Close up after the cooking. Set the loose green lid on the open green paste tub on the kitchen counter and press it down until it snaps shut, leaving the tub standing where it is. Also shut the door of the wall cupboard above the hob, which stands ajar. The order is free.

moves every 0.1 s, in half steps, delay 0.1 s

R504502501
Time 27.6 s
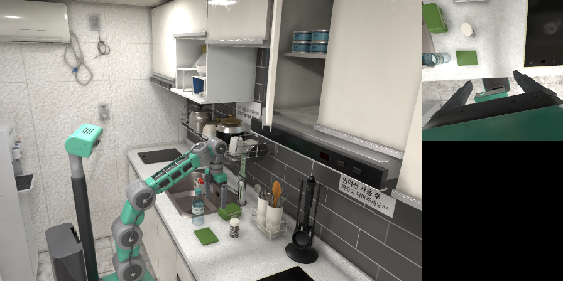C518 R510673555500600500557500418110e440644518

R504506506500496500500
R505512510501492498500
R502520518501486496500
R499526523502480494500
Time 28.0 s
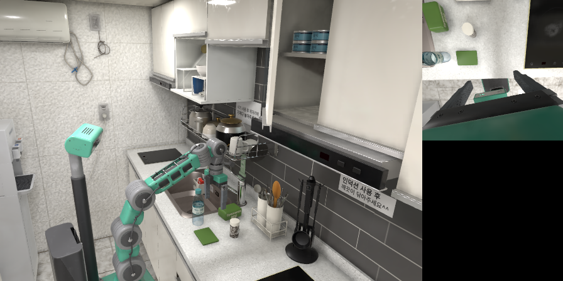C518 R510675556501600501561500421110e439644517

R498536532503472493500
R500544539504464491500
R498546542506462491500
R498548544506462491500
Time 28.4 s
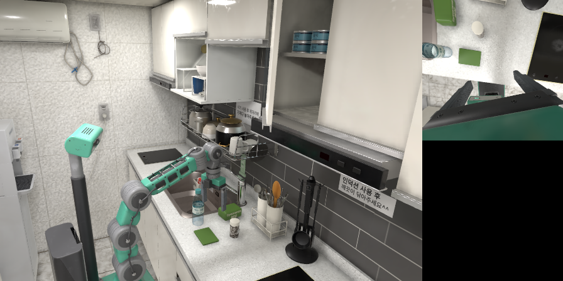C518 R509684564507600504579497438110e435644516

R498550544504462491500
R496552543502462490500
R496552543501462492500
R496556543501462492500
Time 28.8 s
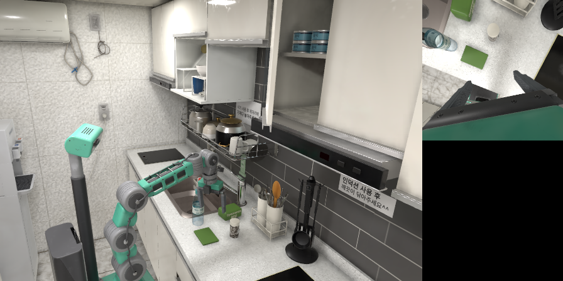C518 R508692571511599508590494458110e432644515

R497558546503460493500
R495556545503460493500
R495556545506462496500
R493556545509462499500
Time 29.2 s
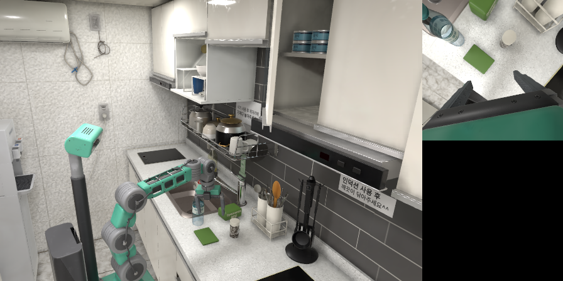C518 R506704580512598513598490486110e431645515

R494556543513462505500
R493554540516464508500
R493554540517464511500
R491552539517466511500
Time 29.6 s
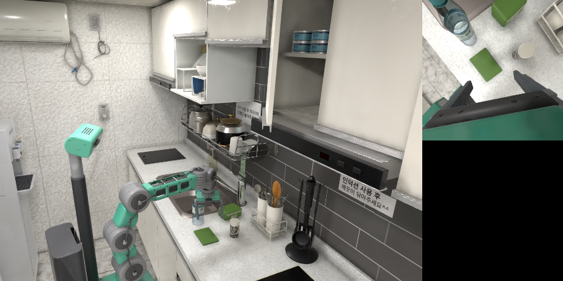C518 R504714587504597523600494507110e436646517

R492554538518466514500
R492558538518466514500
R492562536517466511500
R493564534514470508500
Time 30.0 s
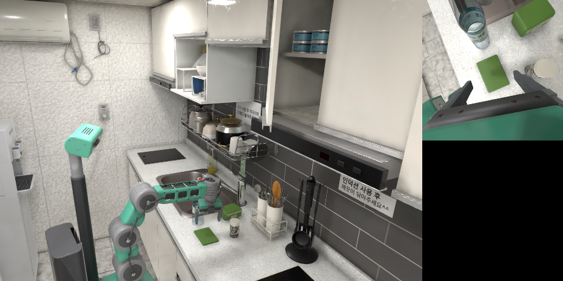C518 R502724594490594533596500530110e445648521

R494556526509476506500
R499546519506484502500
R502528512502490501500
hold
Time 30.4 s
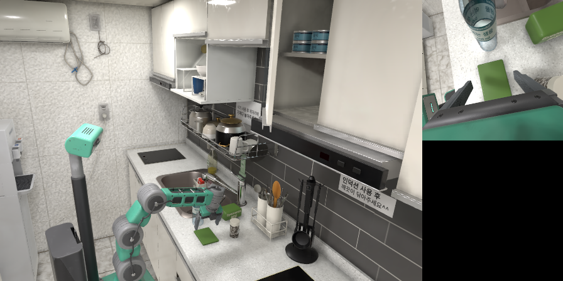C518 R501733598484592536591500542110e450651523

hold
hold
hold
hold
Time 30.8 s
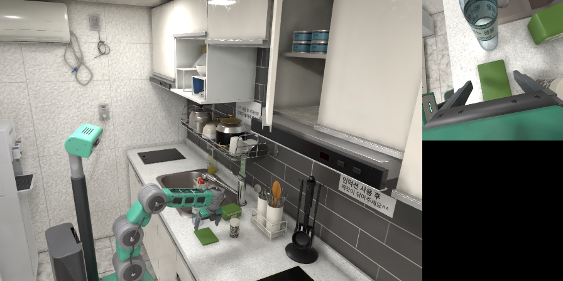C518 R501734598483592535591500542110e450651524

hold
R507502503
hold
R507502505
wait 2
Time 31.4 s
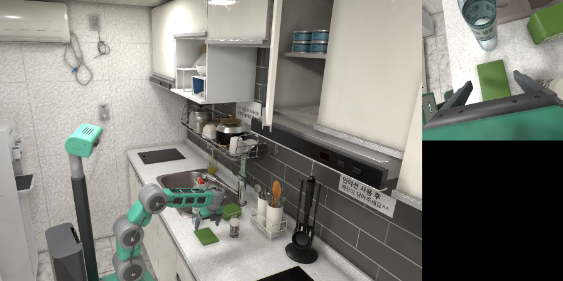C518 R501734598483592535591500542110e451651524

hold
R504510501
R501520503
R499536502
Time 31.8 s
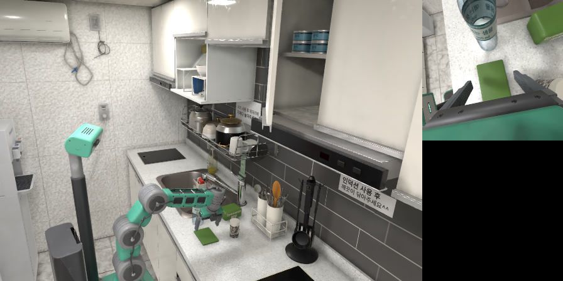C518 R501735598483592535591500542110e451651524

R499544504
R499548502
R501544503
R504536501
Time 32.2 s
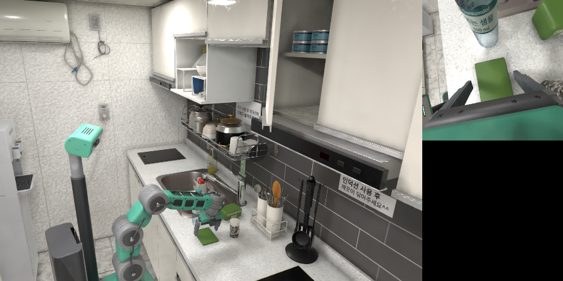C518 R500744599483592535591500542110e451653525

R503528503
R504516501
R504508501
hold
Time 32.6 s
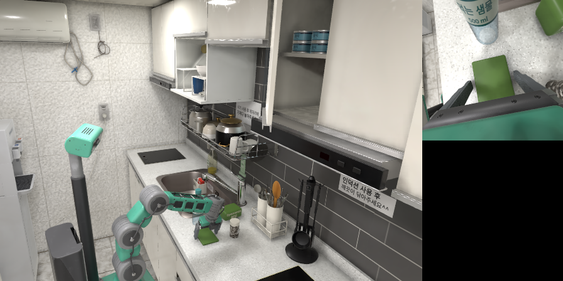C518 R500747599483592535591500542110e451653525

hold
R503502503500500500480
hold
hold
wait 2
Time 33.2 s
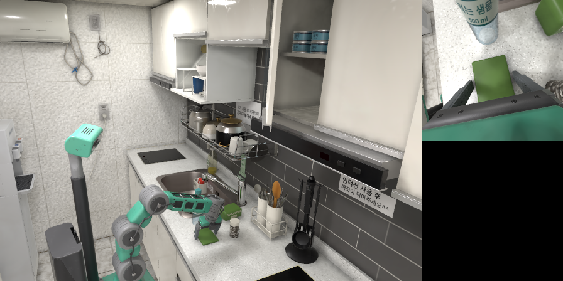C518 R500747599484592535591500542097e451653525

hold
hold
R504500501500500500496
hold
hold
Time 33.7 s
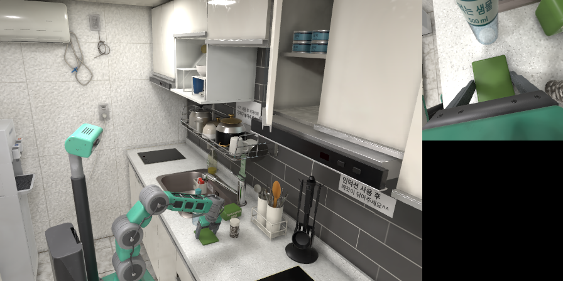C518 R500747599484592535591500542094e451653525

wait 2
R504494501e469476481
R504480501e469462481
R504464501e469446481
R504450501e467438480
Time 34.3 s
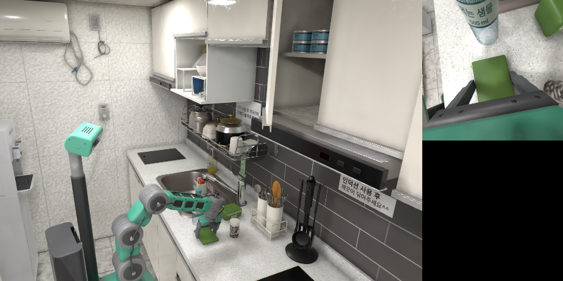C518 R500744599484592535591500542094e451649525

R504440501e466434478
R504446501e468436479
R503452503e467438480
R503458503e469440481
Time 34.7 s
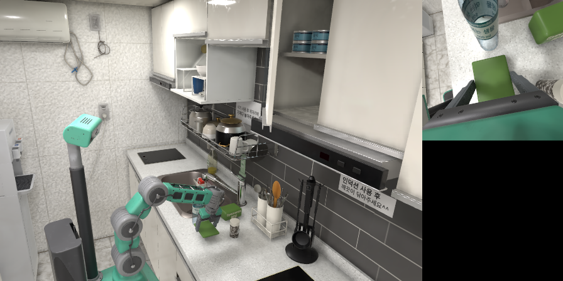C518 R500733599484592535591500542094e451640525

R505456504e467438480
R504456501e467438480
R504456501e467438480
R504460501e467438480
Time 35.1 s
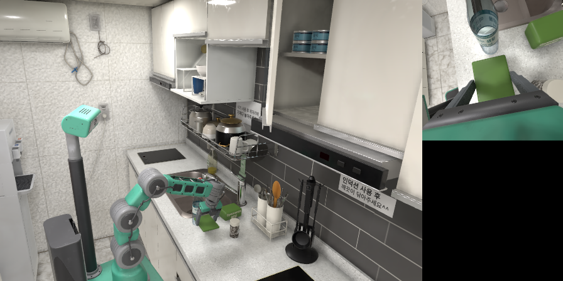C518 R500724599484592535591500542094e451631525

R504472501e469444481
hold
hold
hold
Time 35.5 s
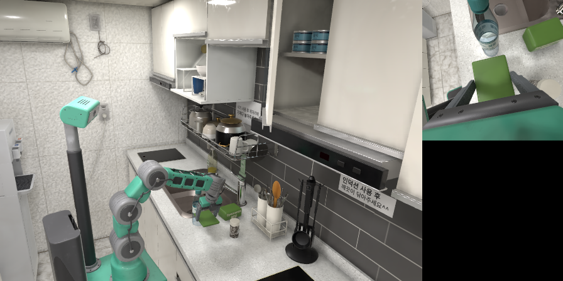C518 R500720599484592535591500542094e452626525

hold
hold
R510500506500506500500
R515500510500512500500
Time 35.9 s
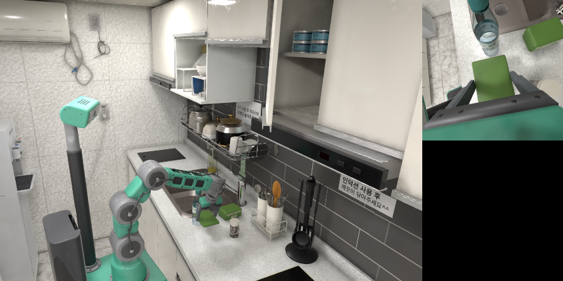C518 R500720599484592535591500542094e451626525

R523500518500520500500
R531500525500528500500
R537498532500536500500
R542498536500540500500
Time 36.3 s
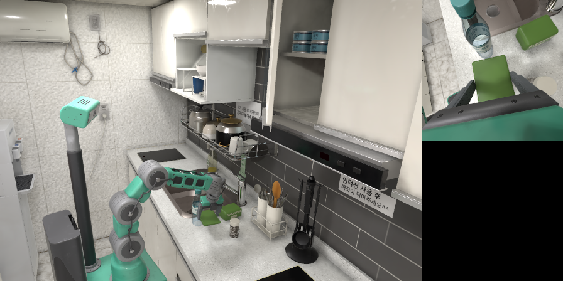C518 R504720602489592537596500528094e452626526

R544498537501542498500
R545500537501542498500
R545500539501542498500
R543500543500542500500
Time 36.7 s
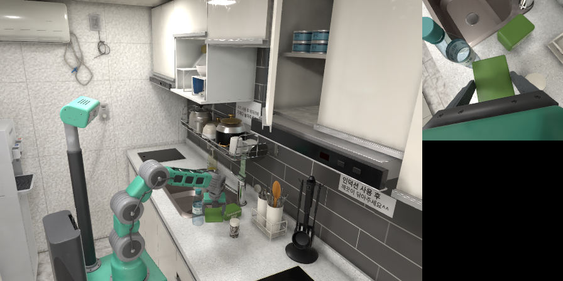C518 R512719609500592539600500500094e452627529

R543502543500542500500
R544504545500544500500
R544504547501542498500
R542504551501542498500
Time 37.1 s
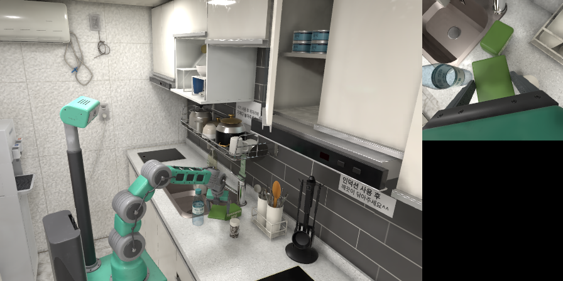C518 R520719617511592537596500472094e454629535

R541506555501542498500
R542508557500542500500
R542512562500542500500
R542514568501542498500
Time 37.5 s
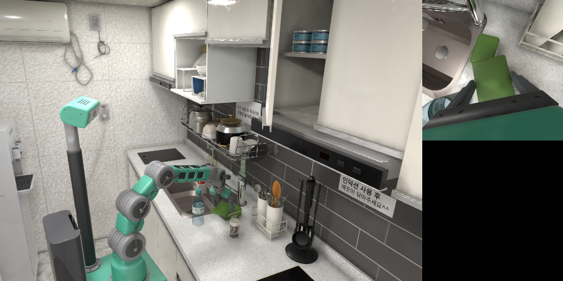C518 R527720627521592532584500446094e457634544

R541516576501542498500
R540518583501542498500
R539522586501540498500
R535524587501534498500
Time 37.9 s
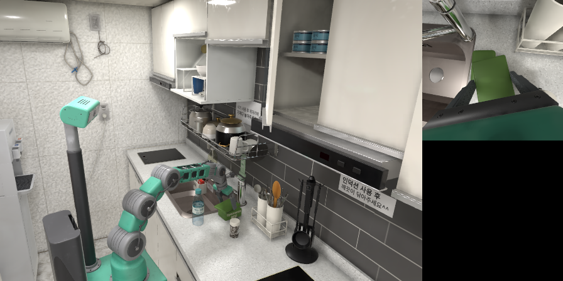C518 R534723641529592525565500424094e461647558

R527520573501526498500
R520514553501516498500
R514508531
hold
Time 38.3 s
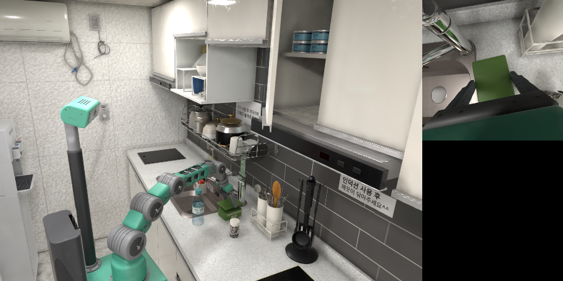C518 R538727652534592520552500415094e464660568

hold
hold
hold
hold
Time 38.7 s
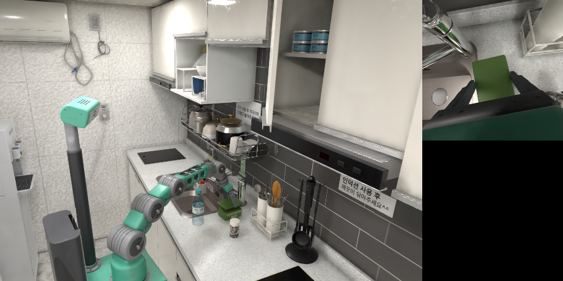C518 R538727653534592521552500415094e464660568

hold
R506502507
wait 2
R507510505
R506520502499502502500
R506528502
R507526505
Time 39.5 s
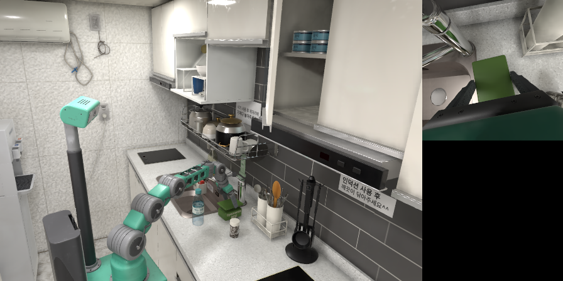C518 R538729652533592520552500414094e464660568

R506522507
R506518507
hold
hold
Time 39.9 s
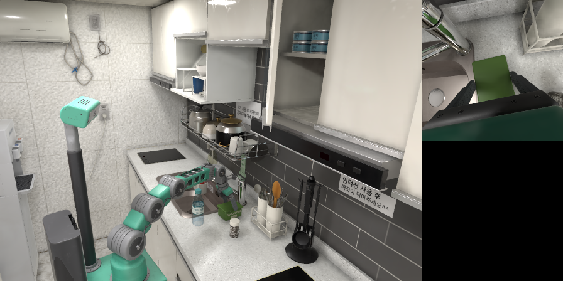C518 R538732652533592520552500414094e464661568

R506510507500500500510
R506510507500500500509
hold
hold
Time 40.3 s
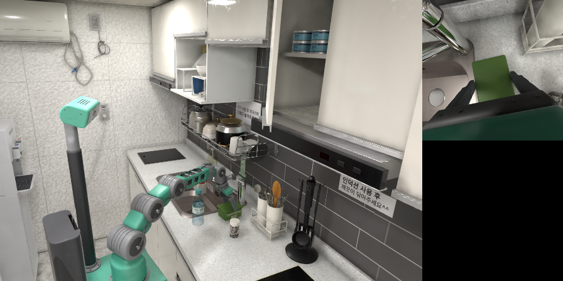C518 R538733652533592520552500415100e464661568

R506508507
hold
R506498507
R506492507
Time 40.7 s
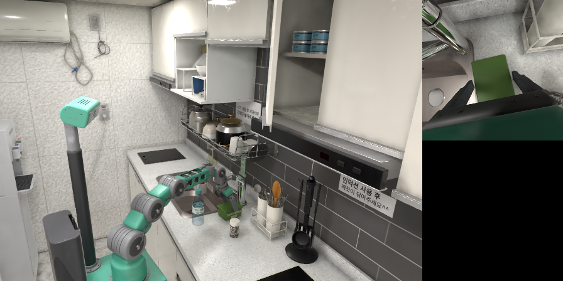C518 R538733652534592520552500414103e464661568

R508482507
R506472507
R506476507
R506486507
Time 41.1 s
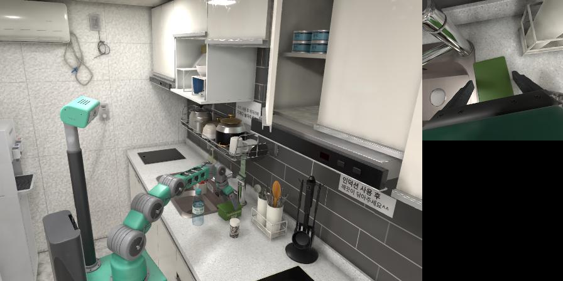C518 R538729652534592521552500414103e464659567

hold
hold
hold
R505504509499500502460
R505506509499500502460
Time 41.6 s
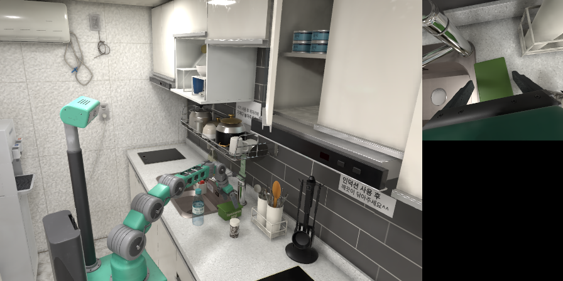C518 R538728652533592520552500414103e464659567

R506506507500500500460
R508506507500500500460
R506506507500500500460
R506508507500500500464
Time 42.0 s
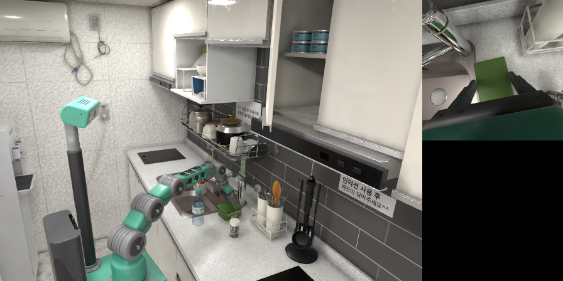C518 R538729652533592521552500415078e464660568

R506508507
R506508507
hold
R508508507
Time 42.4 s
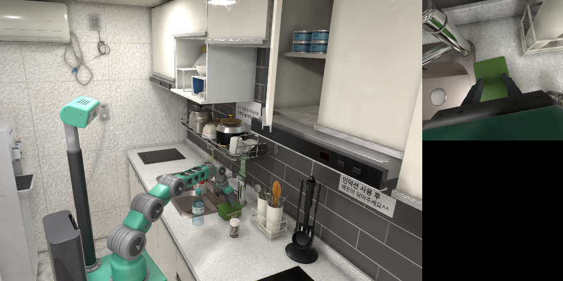C518 R538730652533592521552500415046e464660567

R506508507
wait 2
R504514506
R503522503
R502530501
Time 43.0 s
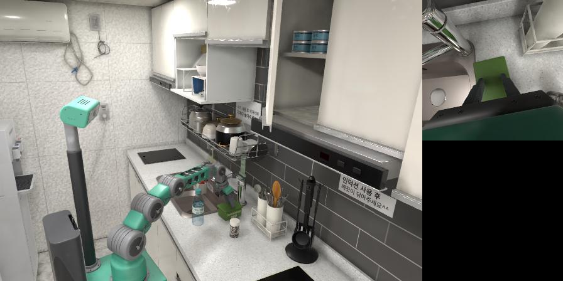C518 R538730652534592521552501415046e464659567

R499540497
R499546497
R497552497
R499552497
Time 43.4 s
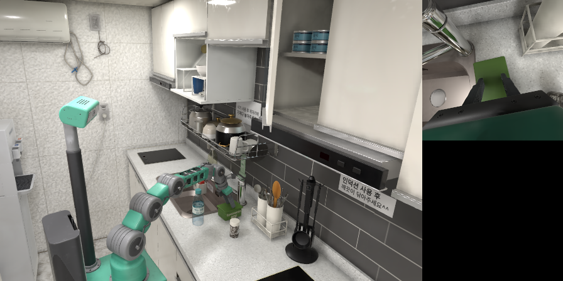C518 R538730651536591522552501415046e463658566

hold
hold
R502540501
R503526503
R509502506
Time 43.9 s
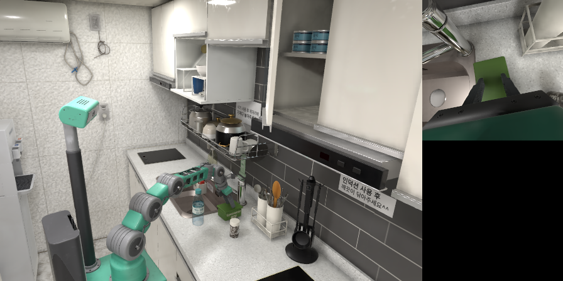C518 R538730651535591522552500415046e463658567

R510474502498500506500
R507438481503498503500
R500408457506498500500
R489408429509496499500
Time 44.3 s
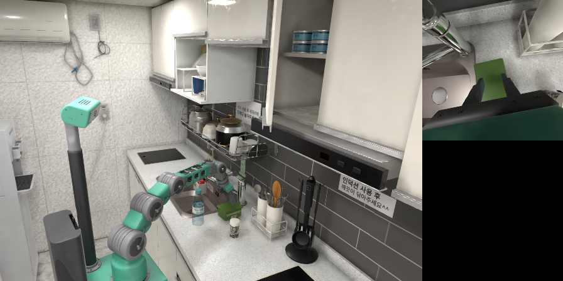C518 R538720647533591523553502415046e462651562

R483418418512496498500
R481424413513496499500
R479420412514494497500
R481418413510496495500
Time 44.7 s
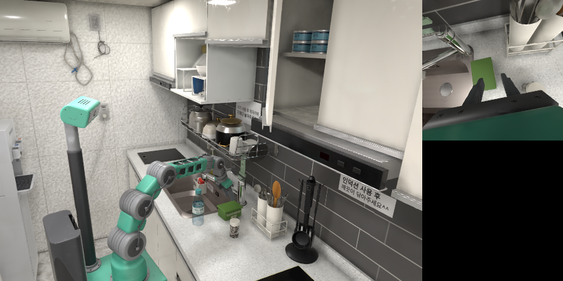C518 R534704630535588532555508417046e453631543

R483420414509496493500
R483420412507498492500
R483420412508500490500
R483418412506502490500
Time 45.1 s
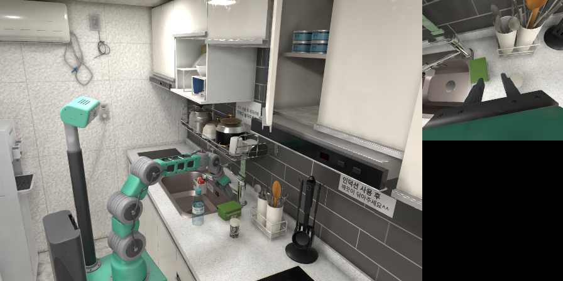C518 R529688612539584538557510419046e441621525

R487416413505502487500
R491410413503504486500
R493408413504506484500
R496406417506508485500
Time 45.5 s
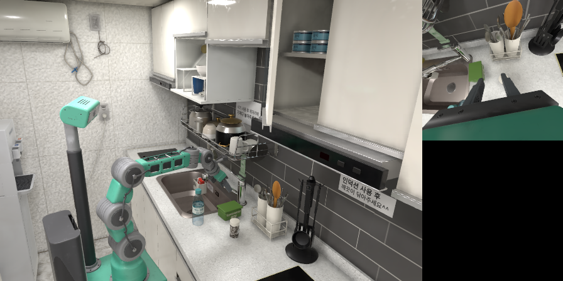C518 R526672595548578541556508418046e427618511

R497404419506508485500
R501400421504510484500
R503400422505512483500
R507400423505512483500
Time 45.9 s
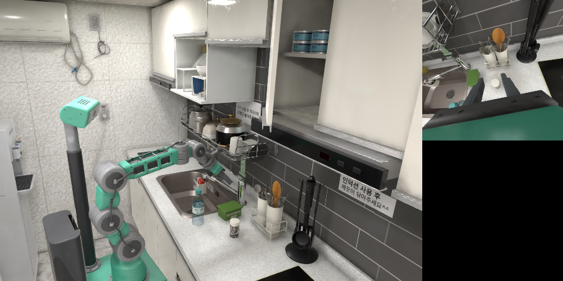C518 R525653579559570541552506415046e414618502

R507398423507514483500
R508396426507514483500
R510394426505514481500
R512394427505516481500
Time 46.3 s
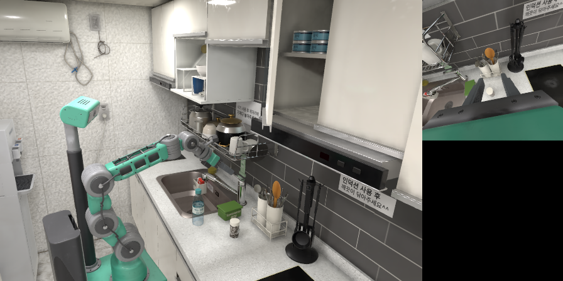C518 R526632564570560538545504411046e405619499

R513394430505516481500
R514392432505518481500
R513390434504518480500
R514390437504518478500
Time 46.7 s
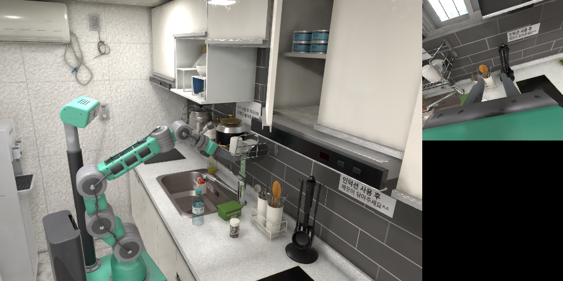C518 R528611550581549532536503407046e401620499

R517390436504518478500
R519390436504520478500
R518390438504522478500
R517388440504522478500
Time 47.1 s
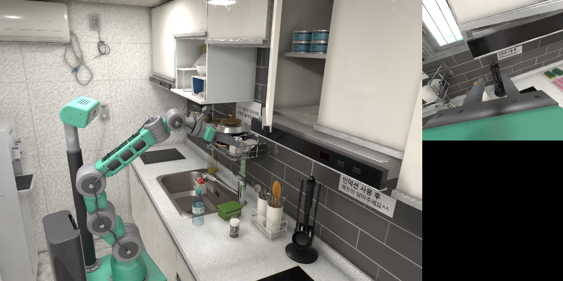C518 R531589537591536523524501403046e402619500

R518388438502520477500
R519386436502520477500
R520388439502520477500
R518392445502520477500
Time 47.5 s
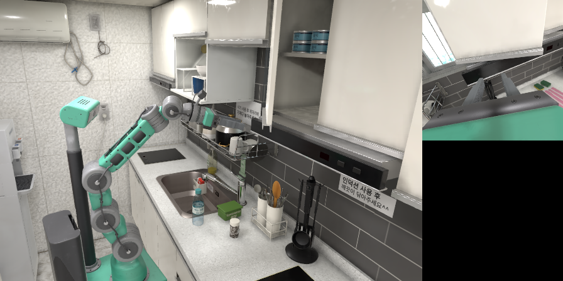C518 R533567524597522512512501401046e408616503

R516402453502518479500
R513428467500512485500
R510454480500508489500
R507478494
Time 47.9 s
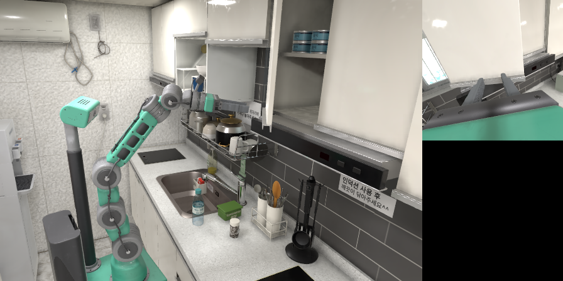C518 R536552515599512503503500400046e414615506

R502490505
hold
hold
hold
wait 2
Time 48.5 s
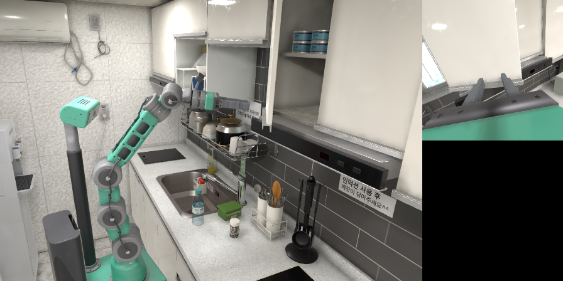C518 R536551515599511503503501400046e414614506

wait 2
R513498510
R527498508500502500500
R550500505
R566500502500502500500
R572498498501502498500
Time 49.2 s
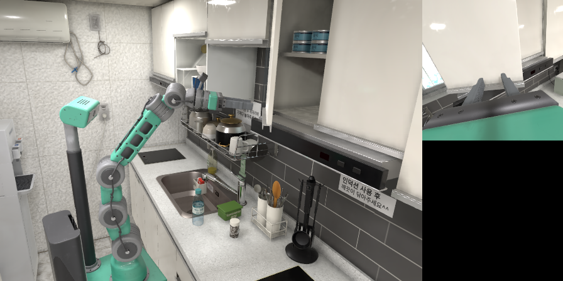C518 R542551514599511502502500400046e421614508

R571496500
R568496501500500494500
R566498502500498494500
R568498503501496492500
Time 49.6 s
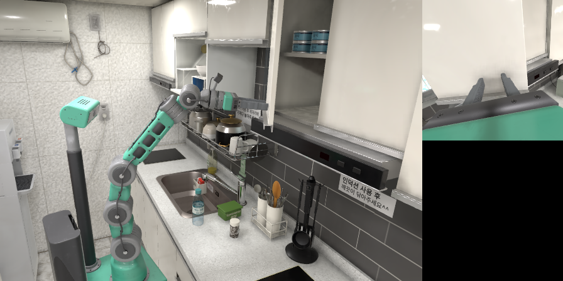C518 R555551513600509501501501400046e430614510

R567498505501496492500
R566498507499496491500
R565498510499496491500
R564500512501494492500
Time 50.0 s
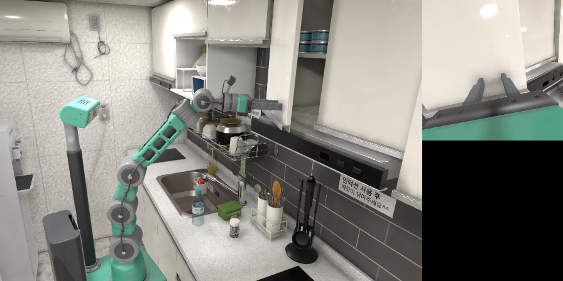C518 R568550513600503504504500400046e439615510

R562500516501494492500
R556500516500494494500
R547498516500494494500
R538498513500496494500
